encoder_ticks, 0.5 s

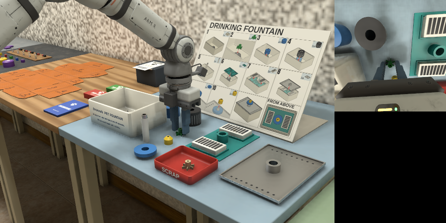R joints -7 51 77 0 53 -5, 703 76 21, -1 0 -100, 19 -98 0, 28. Torso joints 497. Camera 150 -690 444, 52 77 -37, 82 -57 -6
1973,2624,2927,2051,2646,1996,28,497

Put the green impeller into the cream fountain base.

1973,2623,2926,2051,2647,1996,0,497
